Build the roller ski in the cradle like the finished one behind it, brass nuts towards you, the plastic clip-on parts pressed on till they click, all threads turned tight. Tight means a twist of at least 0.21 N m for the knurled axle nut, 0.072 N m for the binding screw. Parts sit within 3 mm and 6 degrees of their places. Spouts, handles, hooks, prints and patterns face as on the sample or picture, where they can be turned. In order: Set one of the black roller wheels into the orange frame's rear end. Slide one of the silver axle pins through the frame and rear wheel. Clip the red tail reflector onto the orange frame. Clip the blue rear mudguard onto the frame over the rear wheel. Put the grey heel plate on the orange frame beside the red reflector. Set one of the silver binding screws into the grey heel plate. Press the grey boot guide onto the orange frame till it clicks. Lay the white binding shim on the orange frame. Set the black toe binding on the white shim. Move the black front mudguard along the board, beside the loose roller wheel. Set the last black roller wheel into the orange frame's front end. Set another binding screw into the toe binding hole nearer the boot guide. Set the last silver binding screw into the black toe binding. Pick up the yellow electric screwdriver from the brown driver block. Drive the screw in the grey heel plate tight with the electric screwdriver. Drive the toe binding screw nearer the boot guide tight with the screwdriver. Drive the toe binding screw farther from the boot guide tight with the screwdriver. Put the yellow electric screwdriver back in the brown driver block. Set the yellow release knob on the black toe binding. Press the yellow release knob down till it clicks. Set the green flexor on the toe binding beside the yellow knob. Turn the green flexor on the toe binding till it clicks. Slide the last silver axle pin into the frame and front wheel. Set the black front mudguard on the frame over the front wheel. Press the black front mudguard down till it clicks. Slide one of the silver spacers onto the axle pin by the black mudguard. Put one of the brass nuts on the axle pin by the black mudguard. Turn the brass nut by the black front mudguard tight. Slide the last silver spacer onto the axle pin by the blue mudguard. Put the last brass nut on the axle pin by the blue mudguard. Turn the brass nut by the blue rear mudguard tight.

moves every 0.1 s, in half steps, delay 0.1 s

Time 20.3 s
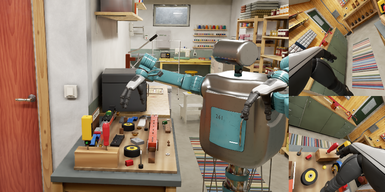C512 R489585606500600500426500433096t515488623i524605624m506606625e507559692 L596568496485598492587517545096t515512623i521394624m504394625e668582501

R497510501497498497500t500503501i500497501m500497500
R493520502492498491500t500507502i500494502m500496501
R486538504486494485500t500501501i500498501m500498500 L500500500
R481554506482492479500t500507502i500496501m500496500
R479564508479490474500t500499500i500501500m500500499
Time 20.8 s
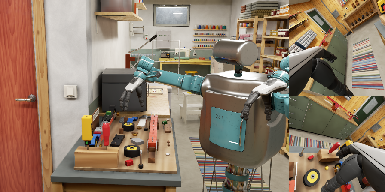C512 R488589606506600495427501431095t515492624i524601626m506603626e508562696 L596568496485598492587517545096t515512623i521394624m504394625e668582501

R477568507477490474500
R477568507477490474500
R477570507477490474500i500503499
R477570507476492471500
R477570507476492471500
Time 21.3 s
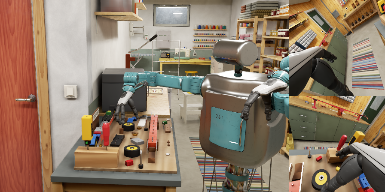C512 R484607607531592477435503424095t515491624i524601626m506603625e512570704 L596568496484598492587517545096t515512623i521394624m504394625e668582501

R477570507477490474500
R479570506477490474500
R479570506477492474500
R480566502476492475500
R490558499481492481500e487532468
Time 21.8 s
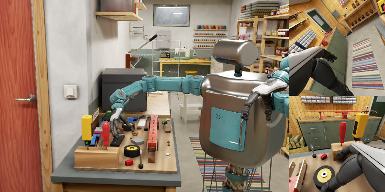C512 R479625608555575463442502419095t515491624i524600626m506603625e510578701 L596568496485598492587517545096t515512623i521394624m504394625e668582501

R499548496487494487500e492528474
R506530494494498494500e496522486
R508516494
R505506497
R503502499
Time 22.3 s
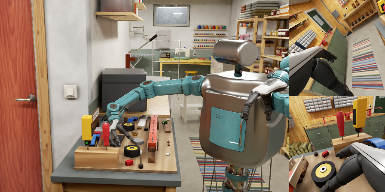C512 R478635607564565458445500417095t515491624i524600626m506603625e509585696 L596568496485598492587517545096t515512623i521394624m504394625e668582501

hold
hold
R503502497
R508506494
R516514490499498497500
R521520488
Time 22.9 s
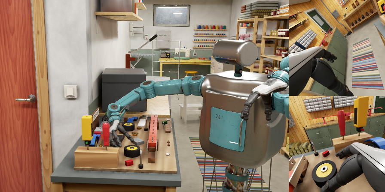C512 R479636607564565458445500417095t515491624i524600626m506603625e509585696 L596568496485598492587517545096t515512623i521394624m504394625e668582501

R522522484e501518496
R521522486e503516499
R519520487e503512499
R518516489
R513512492
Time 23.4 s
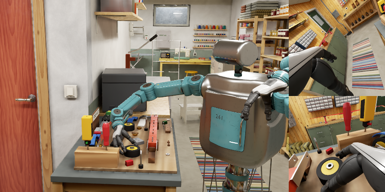C512 R485641603565564458446500416095t515491624i524600626m506603625e509588695 L596568496485599492587517545096t515512623i521394624m504394625e668582501

R508508494
hold
R503502499
Rt500503500i500501499m500496500
Rt500506500i500499499m500494500
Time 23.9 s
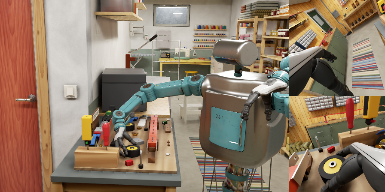C512 R487643602565564458446500416095t515491624i524600626m506603625e509589695 L596568496485598492587517545096t515512623i521394624m504394625e668582501

Ri500499499
Rt500505500i500505498m500494500
Rt500505500m500494500
Rt500501500m500494500
Rm500495500
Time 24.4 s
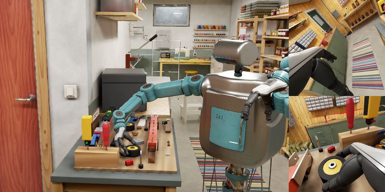C512 R487643602565564458446500416083t515498624i523598627m506595625e509589695 L596568496485598492587517545096t515512623i521394624m504394625e668582501

Rm500495500
Rm500495500
Rt500507501i500502499m500498500
Rt500518501i500497501m500494500
Rt501528500i500492502m500490499
Rt501529499i500492502m500487499
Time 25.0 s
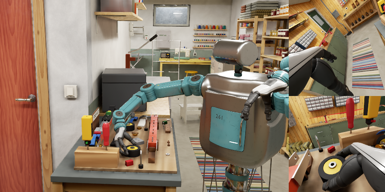C512 R487643602565564458446500416078t515501625i523597627m506591625e510589695 L596568496485598492587517545096t515512623i521394624m504394625e668582501

Ri500492501m500485498
Rm500484498
hold
Ri500496501
hold
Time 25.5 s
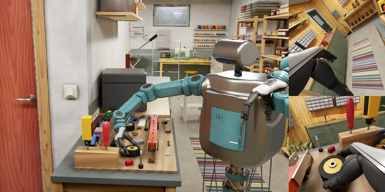C512 R487643602565564458446500416074t516503625i523594627m506591625e509589695 L596568496485598492587517545096t515512623i521394624m504394625e668582501

R500494500
R500486500
R500472500501498503500
R500456500503498505500
R500444500507494511500
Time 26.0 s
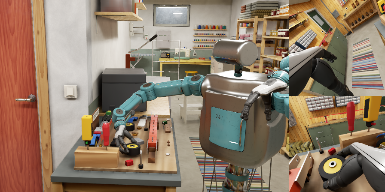C512 R487639602564565459446500416076t516503625i523596627m506591625e509588696 L596568496485599492587517545096t515512623i521394624m504394625e668582501

R501442498511490518500
R501442496515486526500
R501442496516484528500
R503442497518484529500
R503444497517484531500
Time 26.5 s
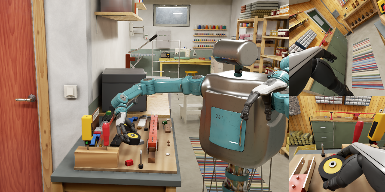C512 R487625602553581474456500410076t516503625i523596627m506591625e509580697 L596568496485599492587517545096t515512623i521394624m504394625e668582501

R509450492517484531500
R519460487517484531500
R530474480518484529500
R540488473516484528500e489478475
R546496469515484530500
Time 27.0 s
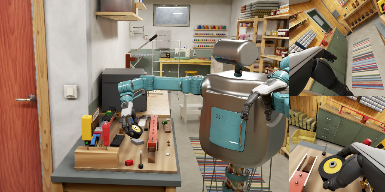C512 R491615599531595495468505405076t516503625i523596627m506591625e507574694 L596568496485599492587517545096t515512623i521394624m504394625e668582501

R547498471517484531500
R544498474518484529500
R539498477518484529500
R532500479517484531500
R528500484517484531500
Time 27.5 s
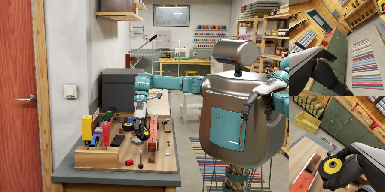C512 R501615593503599512480513403076t516503625i523596627m506591625e503570684 L596568496485599492587517545096t515512623i521394624m504394625e668582501

R526500485518484529500
R524500485518484529500
R524500485517484531500
R525502487517484531500
R525502487518484529500
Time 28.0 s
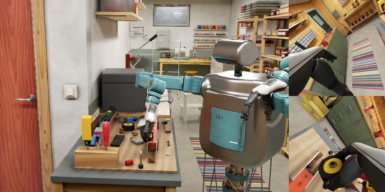C512 R506615590473593526489524404076t516503625i523596627m506591625e501567671 L596568496485599492587517545096t515512623i521394624m504394625e668582501

R523502487518484529500t499526498i500493501e502478444
R523502487517484531500
R525502487515484530500
R522506490515486526500
R515514492513488519500
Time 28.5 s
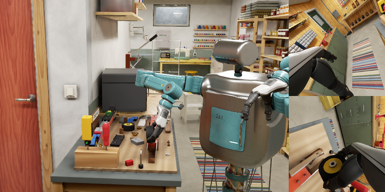C512 R511616587445577533495536407075t515503625i523594627m506591625e502562656 L596568496485599492587517545096t515512623i521394624m504394625e668582501

R510518495508492513500
R505518497
R503512499
R500506500
hold
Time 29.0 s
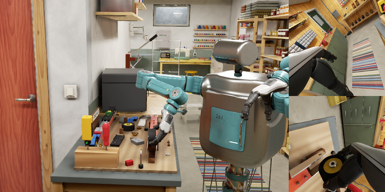C512 R513619586437570534495541409075t515503625i523595627m506591625e503563650 L596568496485598492587517545096t515512623i521394624m504394625e668582501

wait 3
R502500501
R502504501500502500500
R500508500
R501516498
R501524498
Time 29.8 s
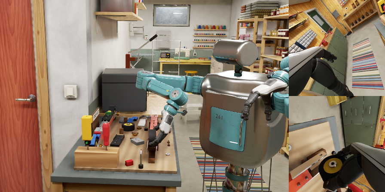C512 R513620586438570535495541409075t515503625i523595627m506591625e503564650 L596568496485599492587517545096t515512623i521394624m504394625e668582501

R500530500
R499532502
R500532500
R500532500
R500530500
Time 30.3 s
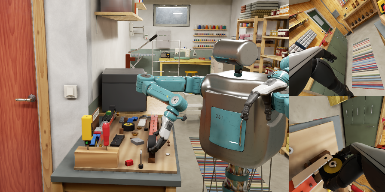C512 R513628586438570535495541409075t515503625i523595627m506591625e503568649 L596568496485599492587517545096t515512623i521394624m504394625e668582501

R502532501t502526499i500496501m500483498e499510496
R500522500
R500514500
hold
Ri500493501
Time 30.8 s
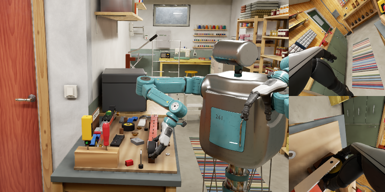C512 R513635586438570535495541409076t515503625i523596627m506592625e503571648 L596568496485599492587517545096t515512623i521394624m504394625e668582501

hold
hold
R500500500t500513500i500497501m500491500
Rt499500500i500501500m500499500
Rt500499500i500501500m500501500
Rt500499500i500501500m500502500
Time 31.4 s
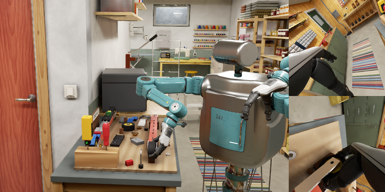C512 R513635586438570535495541409077t516502625i523597627m507592625e503571648 L596568496485598492587517545096t515512623i521394624m504394625e668582501

Rt500499500i500501500m500502500
Rt500498500m500503500
Rt500498500
hold
hold
hold
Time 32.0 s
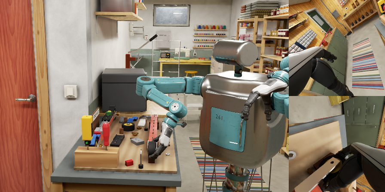C512 R513635586438570535495541409084t515498625i524599627m507596625e503571648 L596568496485598492587517545096t515512623i521394624m504394625e668582501

R503496499
R508490496
R515478492
R523462487t500497500i500502499m500503500
R528450484i500504499
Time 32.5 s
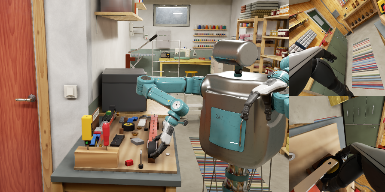C512 R515632585438570535495541409084t515498625i524599627m507596625e503570646 L596568496485599492587517545096t515512623i521394624m504394625e668582501

R528442484t500497500m500503500
R521430488
R513418492i500499500e509450492
R508424496i500497500
R503442499i500497500
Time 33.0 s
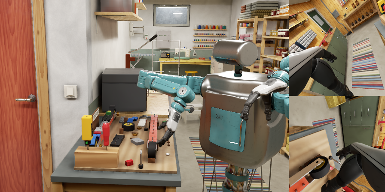C512 R520614581438570535495540409091t515495624i524602626m507599625e505561642 L596568496485599492587517545096t515512623i521394624m504394625e668582501

R500466500
hold
hold
hold
R500500500 B498498495
B492491482
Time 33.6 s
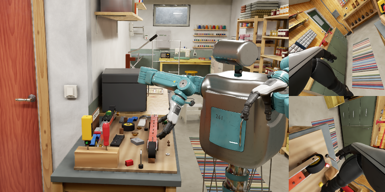C512 R521608581438570535495541409089t515495624i524599625m507599625e506557642 L596568496485599492587517545096t515512623i521394624m504394625e668582501

B484482464
B477474450
B473471442
B473471442
B476475449
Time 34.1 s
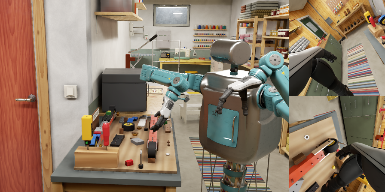C512 R515608611444570543482541410090t515495624i524599625m507599625e509557673 L578568516484599495593517532096t515512623i521394624m504394625e650582510

B483482463
B492491481
hold
hold
hold
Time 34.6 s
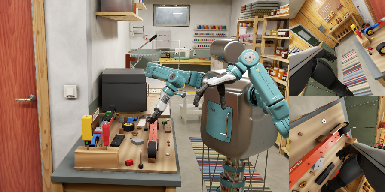C512 R514608636449570549472540413090t515495624i524599625m507599625e515557699 L565568535483599496596517521096t515512623i521394624m504394625e636582520

hold
hold
hold
hold
Rt500499500m500498500
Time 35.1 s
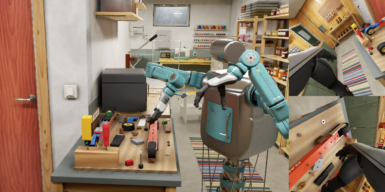C512 R514608635449570550472541413090t515495624i524599625m507599625e515557698 L565568534483598497596517521096t515512623i521394624m504394625e636582520

Rt500498500i497503500m499479496
Rt500496499i494505499m498458481
Rt500495499i493505499m499450460
Rt500495499i494503499m501465455
Rm501484467
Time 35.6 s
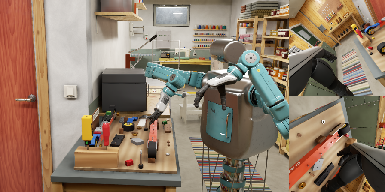C512 R514608635449570550472541413075t515491624i518604625m505559608e515557698 L565568534483599497596517521096t515512623i521394624m504394625e636582520

hold
Rm500499495
hold
hold
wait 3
R498502508497500495500t500510502i500489502
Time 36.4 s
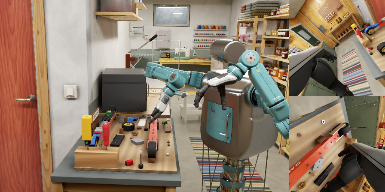C512 R514608635449570550472541413072t515488623i515605624m506543574e515557698 L565568534483598496596517521096t515512623i521394624m504394625e636582520

R492506518494502487500t500516502i500483502
R486512535488504479500t500516501i500484501
R480518548484506472500t500511500i500488500
R478520556483506467500t500509500i500489500
R477522558482506465500t500511500i500488500
